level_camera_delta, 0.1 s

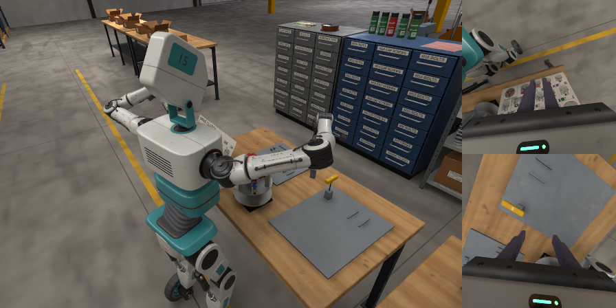R 355 782 998, -1 100 -1, -56 -1 -83, 72. L -354 707 1327, 0 100 0, -41 0 91, 19. Base. Camera 1789, -3 56 83, 100 5 0

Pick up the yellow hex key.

R551512522501523499513 L500500500500500500500 B500500500
